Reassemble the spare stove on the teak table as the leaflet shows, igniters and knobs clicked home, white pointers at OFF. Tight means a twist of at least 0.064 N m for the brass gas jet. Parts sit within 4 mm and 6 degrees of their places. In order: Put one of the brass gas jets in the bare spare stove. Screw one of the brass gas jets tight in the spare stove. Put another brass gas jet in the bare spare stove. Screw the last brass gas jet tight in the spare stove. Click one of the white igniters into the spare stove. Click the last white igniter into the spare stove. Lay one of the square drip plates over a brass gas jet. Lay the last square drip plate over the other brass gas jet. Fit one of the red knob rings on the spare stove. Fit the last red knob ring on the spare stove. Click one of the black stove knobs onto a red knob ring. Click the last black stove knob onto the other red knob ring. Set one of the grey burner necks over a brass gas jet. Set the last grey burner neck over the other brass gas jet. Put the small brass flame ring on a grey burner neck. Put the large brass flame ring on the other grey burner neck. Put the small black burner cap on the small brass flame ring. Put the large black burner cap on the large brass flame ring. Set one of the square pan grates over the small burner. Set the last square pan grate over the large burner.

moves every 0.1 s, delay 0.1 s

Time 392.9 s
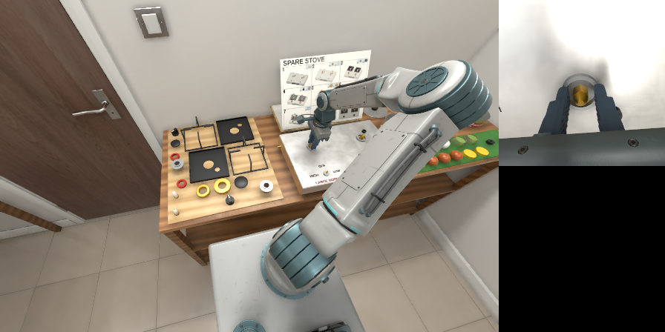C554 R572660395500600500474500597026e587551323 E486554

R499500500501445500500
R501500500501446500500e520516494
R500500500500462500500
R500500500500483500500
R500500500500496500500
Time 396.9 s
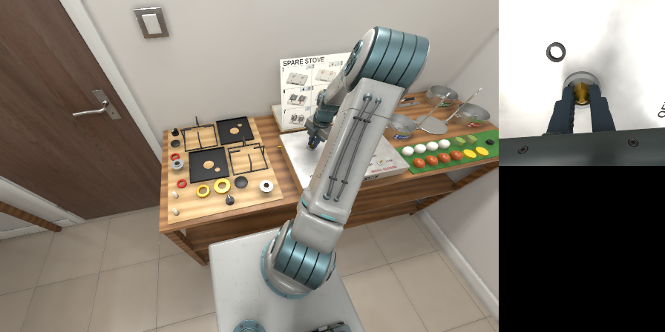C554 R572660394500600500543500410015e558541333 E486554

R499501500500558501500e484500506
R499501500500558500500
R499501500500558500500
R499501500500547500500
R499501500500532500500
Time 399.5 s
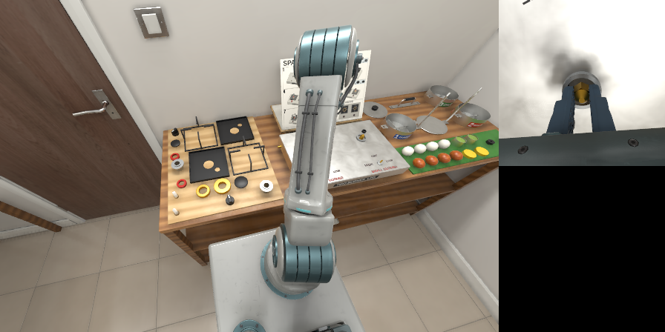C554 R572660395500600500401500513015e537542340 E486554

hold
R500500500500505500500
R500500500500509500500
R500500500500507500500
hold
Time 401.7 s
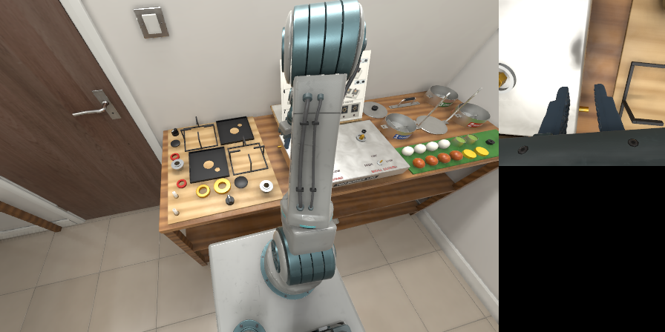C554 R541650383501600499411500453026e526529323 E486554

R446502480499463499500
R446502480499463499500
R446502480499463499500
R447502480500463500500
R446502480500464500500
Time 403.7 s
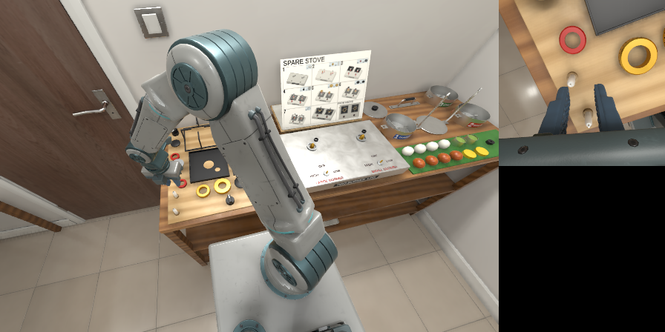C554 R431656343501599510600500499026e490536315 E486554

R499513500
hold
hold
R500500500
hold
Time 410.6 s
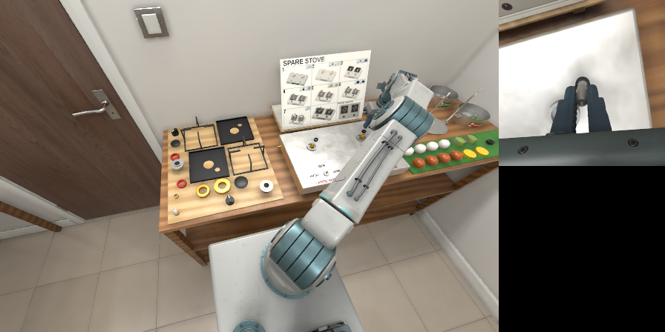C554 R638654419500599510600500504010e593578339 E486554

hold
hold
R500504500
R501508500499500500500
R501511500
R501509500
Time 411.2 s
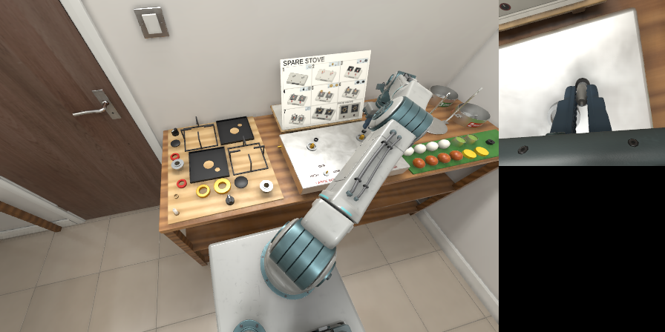C554 R638656419500600510600500504010e593579340 E486554

R500505500
hold
hold
R500504500
R500507500
R500509500
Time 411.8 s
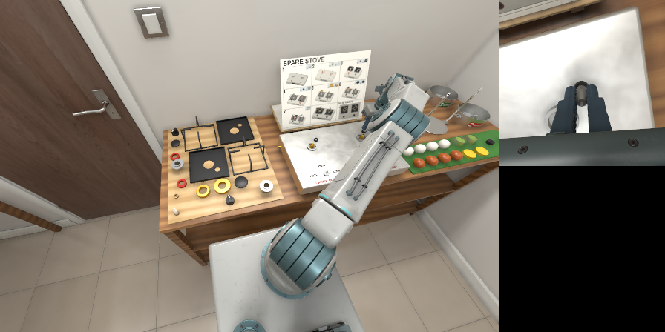C554 R638658419500600509600499504010e593581341 E486554

R500511500
R500512500
R500511500
hold
hold
R500508500
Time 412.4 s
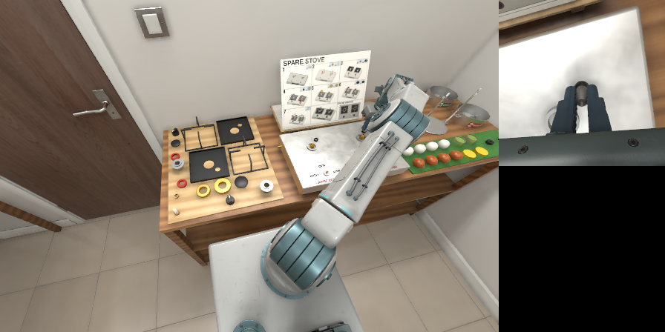C554 R638658419500600510600499504010e593581341 E486554

R500505500
R500502500
R500499500
hold
hold
R500499500500501500515
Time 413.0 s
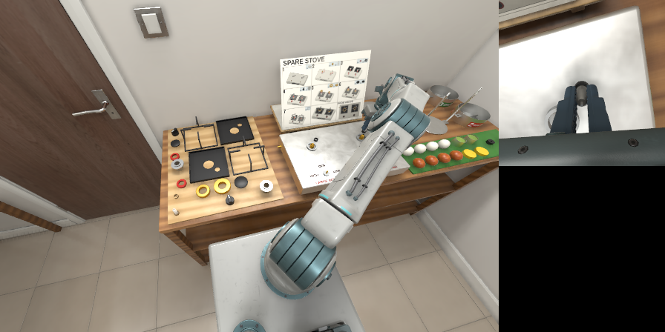C554 R638658419500600509600500504010e593580340 E486554

hold
R500499500500500500500
hold
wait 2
R500483499
R498466498
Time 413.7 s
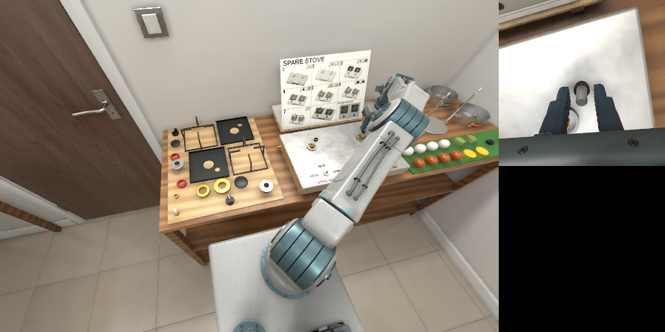C554 R638658419500600509600500504025e593581341 E486554

R486460494
R472469488500499500500
R459483482499499500500
R451495477499499500500
R446502476499499500500e480457478
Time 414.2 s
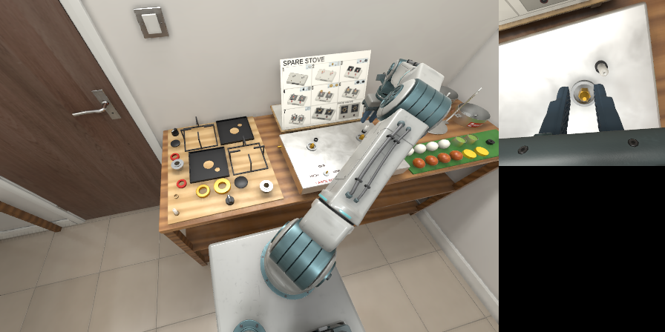C554 R628643414500600509600499505025e587563334 E486554

R446503475499498500500
R446504475
R446504475499499501500
R446503475499499501500
R447502475499498501500
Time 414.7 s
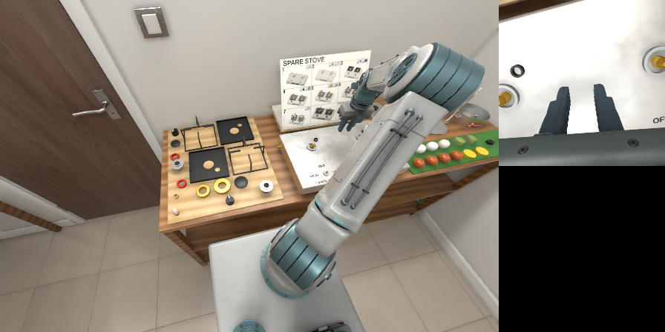C554 R600645402500600508600499507025e575543324 E486554

R446503476499498500500
R447503476
R447503476499499501500
R447503475498498501500
R447503476
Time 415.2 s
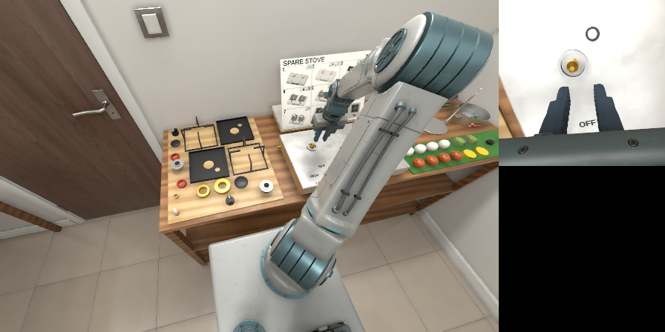C554 R573646389500600507600499509025e561532318 E486554

R447503476499499500500e478488489
R447503475499499500500
R448503475499498500500
R447503476
R446503476499499501500
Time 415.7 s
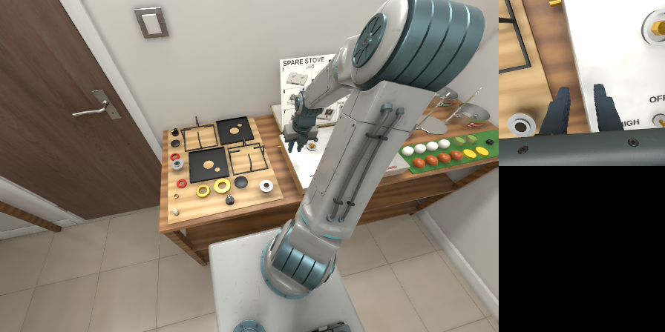C554 R545648376500600505599499512025e548526312 E486554

R447503476499499501500
R447503476499498501500
R447503476499498500500
R447503475
R447503475499499500500
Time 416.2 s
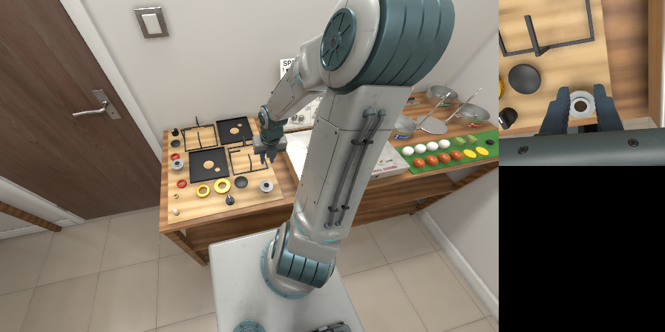C554 R517650363500600504599500514025e536523309 E486554

R447503475499498501500
R447503476
R447503476499499501500e482503505
R447503476499499500500e481504507
R447503476499499500500
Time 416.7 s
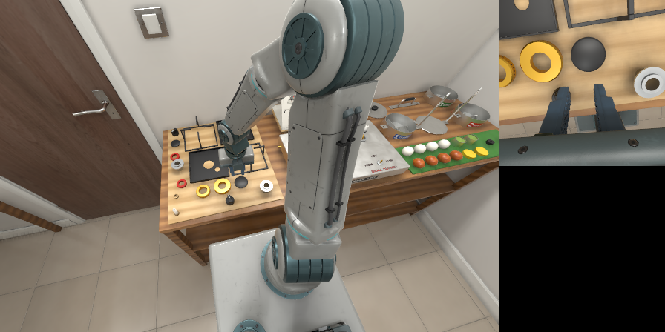C554 R489651350500600503599500516025e525523309 E486554

R447503475499498500500
R447503475
R448503475499499501500
R447503476499499501500
R447504476499498500500
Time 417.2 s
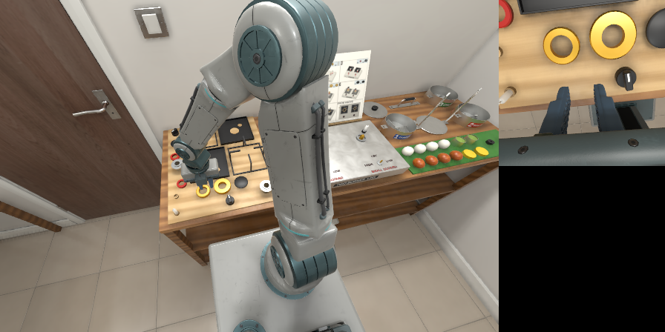C554 R461653338500600502598500519025e511526312 E486554

R448504476
R452508478499499500500
R459513481499499501500
R475518488e477516509
R490519495
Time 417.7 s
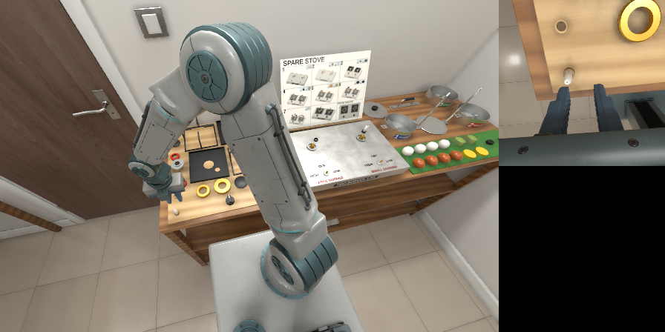C554 R436657326501600500598499521025e494533315 E486554

R499513500
hold
hold
hold
hold
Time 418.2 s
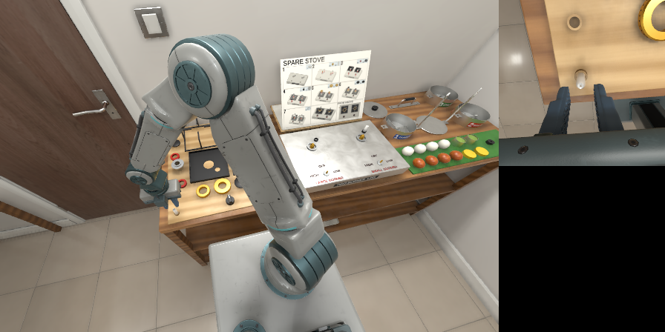C554 R433662325500600500598500521025e490536317 E486554

R500510499
R499519498
R499523498
R499520499
R501517499
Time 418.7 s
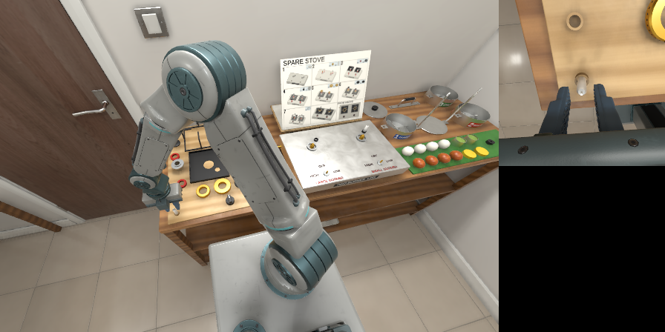C554 R433668324500600500598500521025e486540319 E486554

R501514500
R500508500
hold
R500500500
hold
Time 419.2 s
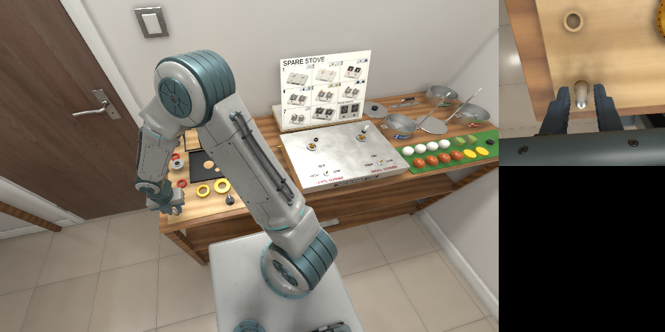C554 R433674324500600500598500521025e482543320 E486554

R500500500500500500474
hold
hold
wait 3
R503483502
R508467505
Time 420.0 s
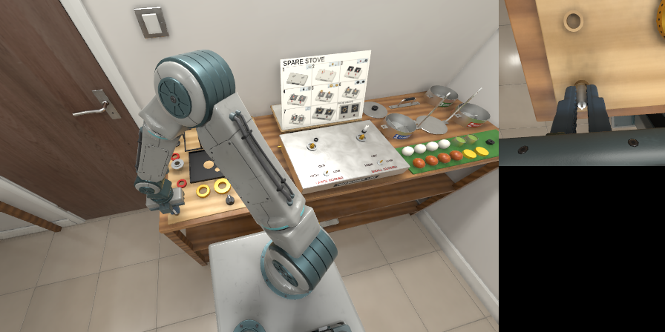C554 R433674324500600500598500521010e482543320 E486554

R523466513
R538477521
R546486526
R550490527e538488505
R551493528
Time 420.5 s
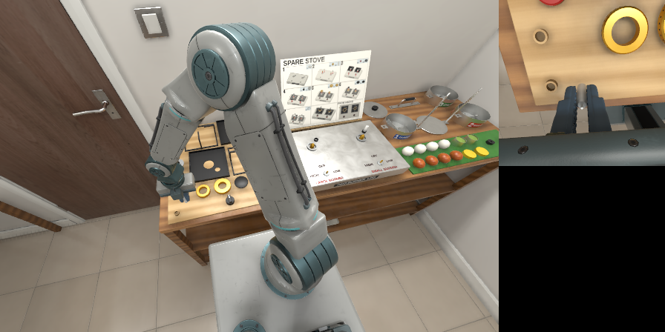C554 R447661332499600500598501521010e499533318 E486554

R551493529
R550493528
R550492528
R550492528
R550493528
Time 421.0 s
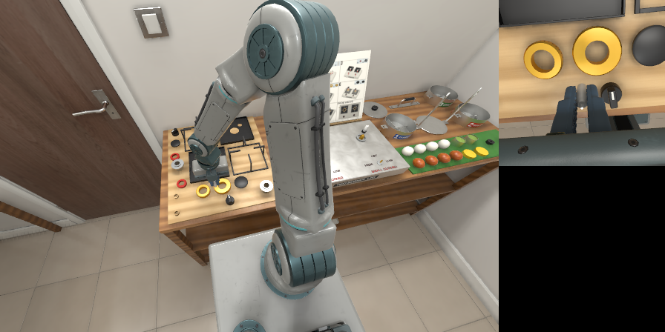C554 R473657346499600500598501521010e517528319 E486554

R551493528
R551493529
R550493529
R550493528
R550494528
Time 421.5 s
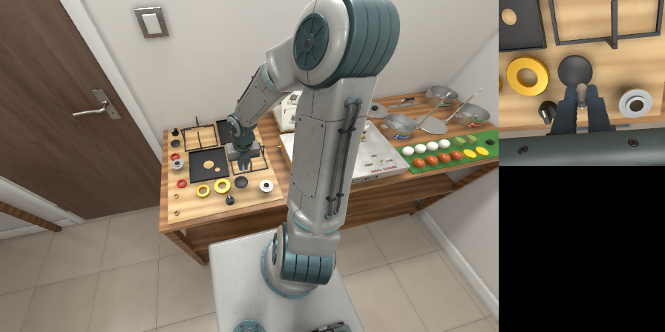C554 R499654361499600500598501521010e532526317 E486554

R551495528e526504503
R551495529501500499500e526505504
R551495529
R550496528
R550496528
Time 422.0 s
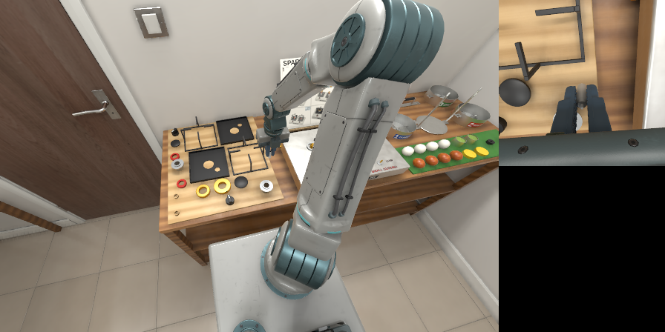C554 R526651376500600500598500521010e545528319 E486554

R550496528
R551496528
R551496528
R550496528
R550496528e526517511
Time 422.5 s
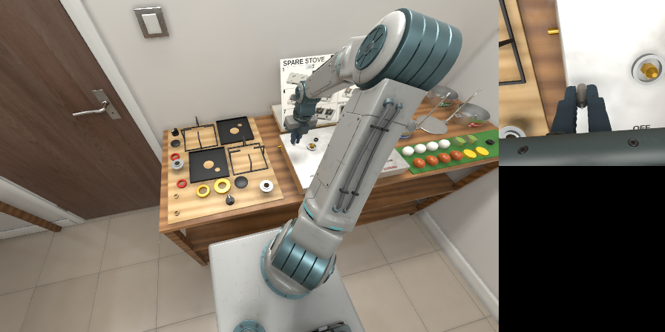C554 R552648390500600500598500521010e558534323 E486554

R550497528
R546504526
R538512521
R522518512
R508520505
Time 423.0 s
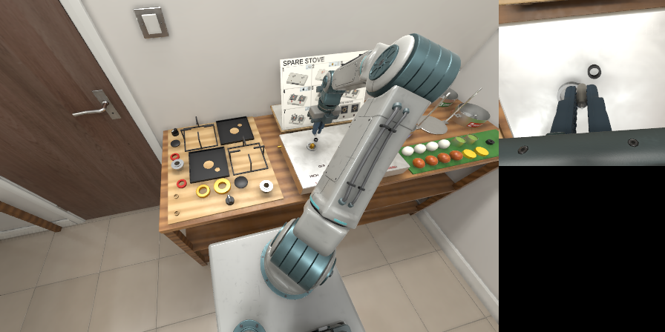C554 R576650404499600500598501521010e570544330 E486554

R500513501
R499505500
hold
hold
hold
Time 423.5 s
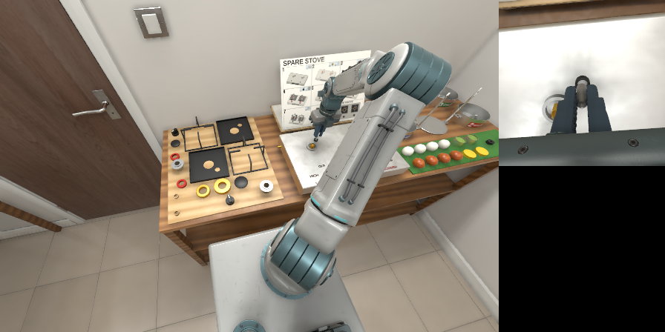C554 R579655405500600500598500521010e571547332 E486554

R501504500
R501507501
R501509501499500500500
R500508501
R500505500
R500502500
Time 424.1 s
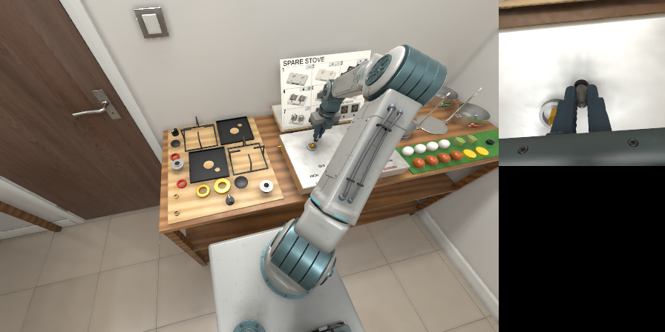C554 R579658405500600499598500521010e572549334 E486554

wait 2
R500505500
R500507500
R500509500
R500511500
R500511500
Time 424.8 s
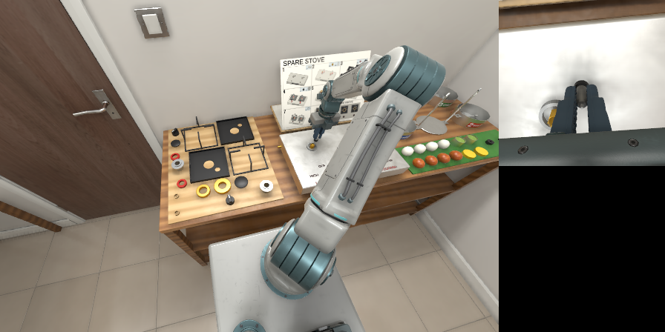C554 R579659406500600500598500521010e572549335 E486554

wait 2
R500508500
R500505500
R500502500
R500499500
hold
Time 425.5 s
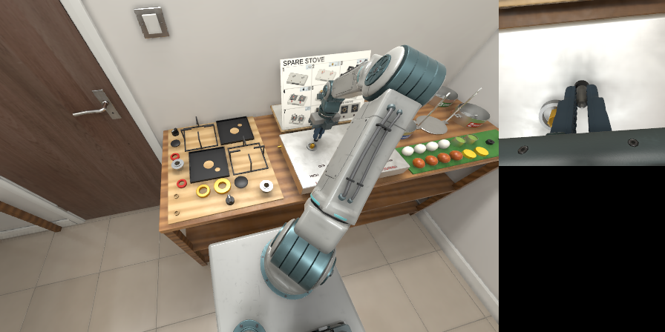C554 R579658406500600500598500521010e572549334 E486554

hold
R500499500500500500516
hold
hold
hold
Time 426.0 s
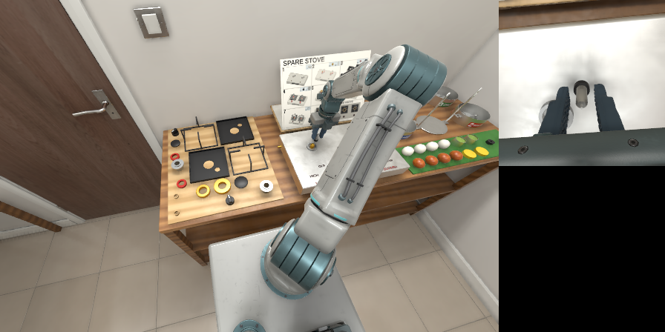C554 R579658405500600500598500521026e572549334 E486554

R500500500
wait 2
R500482500
R498466500500501500500
R485461502500507500500
R469471504500515500500e481486495
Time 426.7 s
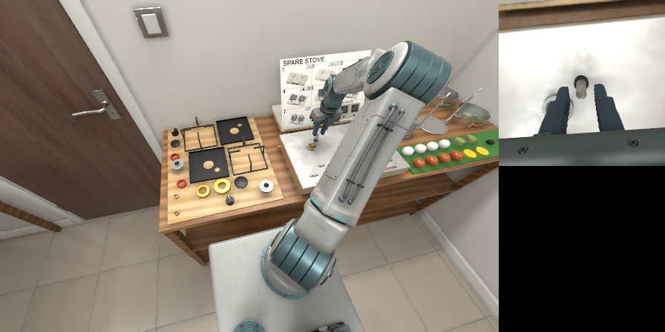C554 R579651405500600500598500521026e570546331 E486554

R455485507500522500500
R447497507500526500500
R443503507500528500500
R441504508499529501500
R442503507500529501500
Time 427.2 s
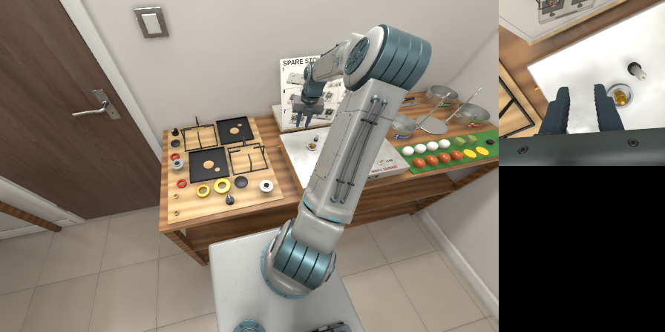C554 R556644409500600500598500482026e557540333 E486554

R442503508500529500500
R442504507500529500500
R442504507500529500500e469505511
R443504508500529500500
R443503508500528500500
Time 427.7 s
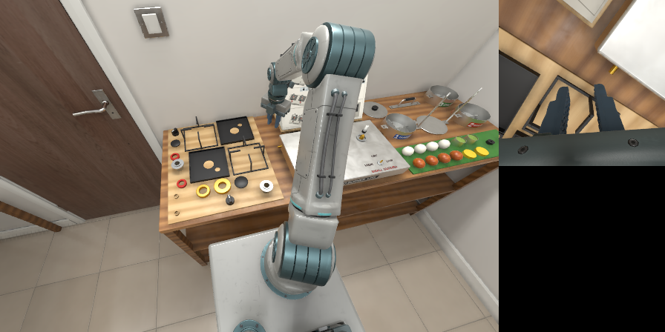C554 R526646412500600500576500435026e539541339 E486554

R442504508500528500500
R443504507500529500500
R448508506500527500500
R455513506501523501500
R472519504501514501500
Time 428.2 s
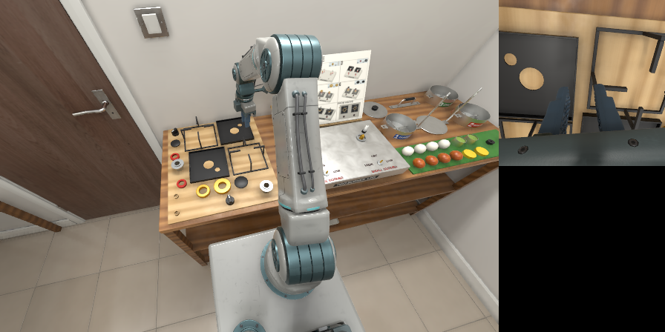C554 R496648416500600499535499406026e520547344 E486554

R489520502
R499513500500501500500
hold
hold
R501500500
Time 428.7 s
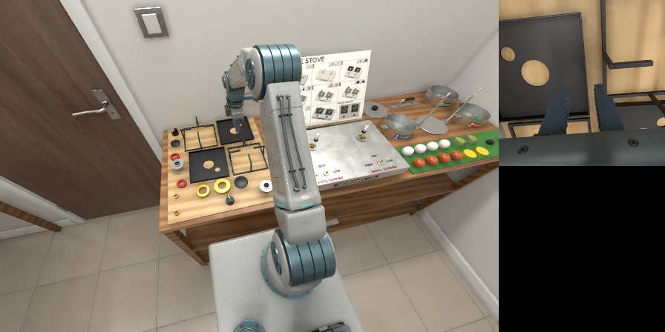C554 R489656417500600500523500403026e515551347 E486554

hold
hold
R499513498500500500490
R499527496
R499533496
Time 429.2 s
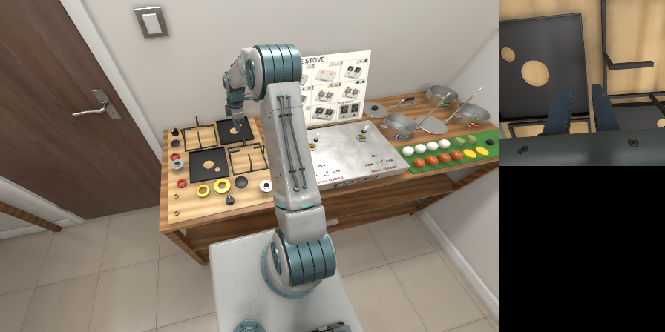C554 R489657417500600500523500403016e515552348 E486554

R500530497
R500526498e501513510
R500524499
R500521500
R500517500
